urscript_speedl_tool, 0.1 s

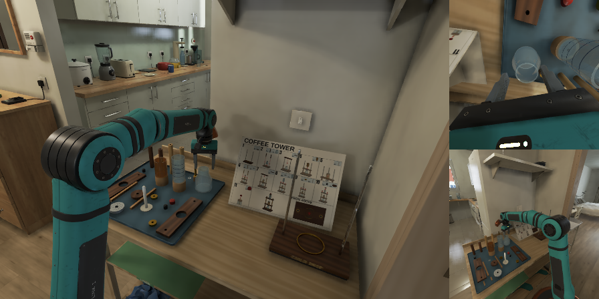R -68 547 935, 0 100 0, -100 0 1, 66. Base. Camera 676, 2 44 90, 100 -4 0

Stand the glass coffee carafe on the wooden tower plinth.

speedl(in_tool([0.008, 0.000, -0.006, -0.03, -0.03, 0.00]), a=5)
rq_move(103)
set_base([0.000, 0.000, 0.00])
